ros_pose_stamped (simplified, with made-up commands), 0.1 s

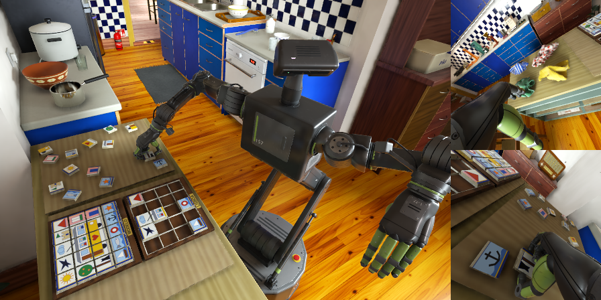R 330 -467 11, -1 1 -100, 95 -30 -1, 32, tips 15 15 108, 15 79 110, 6 44 74, -10 41 66, -22 39 59. L 325 430 311, 0 0 -100, -100 0 0, 96, tips 15 12 123, 21 -106 124, 4 -106 125, -13 -107 122, -28 -104 102. Base. Camera 797 399 813, -59 -52 -62, -68 73 4
right_pose: {position: {x: 0.3302, y: -0.4670, z: 0.0112}, orientation: {x: -0.807, y: -0.590, z: 0.002, w: 0.005}}
right_gripper: {position: 0.0321}
right_thumb: {thumb_x: 0.0154, thumb_y: 0.0145, thumb_z: 0.1084}
right_index: {index_x: 0.0154, index_y: 0.0795, index_z: 0.1100}
right_middle: {middle_x: 0.0065, middle_y: 0.0437, middle_z: 0.0742}
right_ring: {ring_x: -0.0097, ring_y: 0.0406, ring_z: 0.0660}
right_little: {little_x: -0.0215, little_y: 0.0394, little_z: 0.0593}
left_pose: {position: {x: 0.3248, y: 0.4298, z: 0.3115}, orientation: {x: -0.707, y: 0.707, z: -0.001, w: 0.000}}
left_gripper: {position: 0.0960}
left_thumb: {thumb_x: 0.0150, thumb_y: 0.0120, thumb_z: 0.1231}
left_index: {index_x: 0.0211, index_y: -0.1056, index_z: 0.1242}
left_middle: {middle_x: 0.0040, middle_y: -0.1062, middle_z: 0.1253}
left_ring: {ring_x: -0.0126, ring_y: -0.1069, ring_z: 0.1215}
left_little: {little_x: -0.0282, little_y: -0.1043, little_z: 0.1022}
base: {forward: 0.0000, left: 0.0000, turn_left: 0.000}

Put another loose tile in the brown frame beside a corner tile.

right_pose: {position: {x: 0.3294, y: -0.4669, z: 0.0111}, orientation: {x: -0.807, y: -0.590, z: 0.002, w: 0.004}}
right_gripper: {position: 0.0305}
right_thumb: {thumb_x: 0.0159, thumb_y: 0.0170, thumb_z: 0.1074}
right_index: {index_x: 0.0159, index_y: 0.0774, index_z: 0.1090}
right_middle: {middle_x: 0.0065, middle_y: 0.0437, middle_z: 0.0743}
right_ring: {ring_x: -0.0097, ring_y: 0.0408, ring_z: 0.0660}
right_little: {little_x: -0.0208, little_y: 0.0395, little_z: 0.0595}
left_pose: {position: {x: 0.3246, y: 0.4297, z: 0.3115}, orientation: {x: -0.707, y: 0.707, z: -0.001, w: 0.000}}
